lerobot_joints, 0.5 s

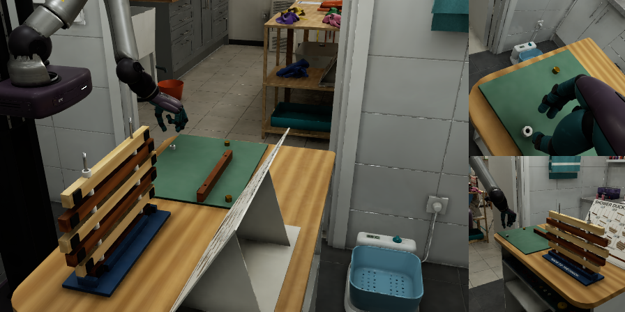R joints -58 52 -44 132 137 48 -121, 403 171 86, -6 10 -99, 89 47 -1, 27, tips 15 26 124, 24 68 125, 6 68 126, -10 40 66, -21 39 60. Torso joints 753. Base. Camera 1011 -1160 689, -26 86 -44, 96 28 0
{"j1.pos": -58.3, "j2.pos": 51.9, "j3.pos": -43.6, "j4.pos": 132.1, "j5.pos": 136.6, "j6.pos": 48.1, "j7.pos": -121.1, "grip.pos": 28, "thumb_x.pos": 14.9, "thumb_y.pos": 26.1, "thumb_z.pos": 124.2, "index_x.pos": 23.7, "index_y.pos": 67.5, "index_z.pos": 125.4, "middle_x.pos": 6.1, "middle_y.pos": 67.7, "middle_z.pos": 125.6, "ring_x.pos": -9.6, "ring_y.pos": 40.2, "ring_z.pos": 65.9, "little_x.pos": -21.4, "little_y.pos": 38.7, "little_z.pos": 59.8, "t1.pos": 752.8, "forward.pos": 0.0, "left.pos": 0.0, "turn_left.pos": 0.0}

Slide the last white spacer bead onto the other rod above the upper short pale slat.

{"j1.pos": -64.5, "j2.pos": 57.1, "j3.pos": -40.7, "j4.pos": 132.7, "j5.pos": 156.5, "j6.pos": 41.2, "j7.pos": -115.5, "grip.pos": 28, "thumb_x.pos": 15.0, "thumb_y.pos": 25.9, "thumb_z.pos": 124.1, "index_x.pos": 23.7, "index_y.pos": 67.7, "index_z.pos": 125.4, "middle_x.pos": 6.1, "middle_y.pos": 68.5, "middle_z.pos": 125.5, "ring_x.pos": -9.6, "ring_y.pos": 40.2, "ring_z.pos": 65.8, "little_x.pos": -21.3, "little_y.pos": 38.6, "little_z.pos": 59.8, "t1.pos": 752.7, "forward.pos": 0.0, "left.pos": 0.1, "turn_left.pos": 0.0}
